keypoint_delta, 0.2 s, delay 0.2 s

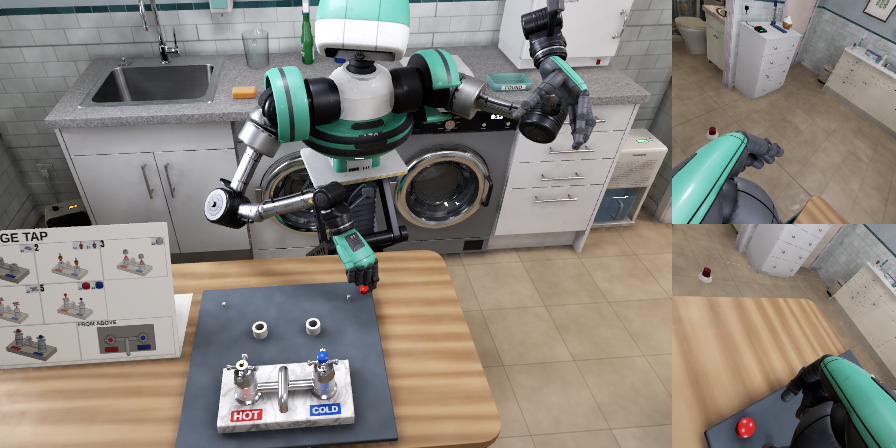R 54 852 844, -1 100 1, 61 2 -79, 30, tips 15 16 125, 15 78 125, 7 43 75, -10 40 66, -21 39 59. L 386 442 829, -50 63 -60, -84 -19 50, 96, tips 15 12 123, 21 -106 124, 4 -106 125, -13 -107 122, -28 -104 102. Base. Camera 923, -1 63 78, 100 1 0

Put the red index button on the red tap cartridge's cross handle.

R505504517502501496499501505t500500500i500500500m500500500r500500500l500500500 L500500500 B500500500
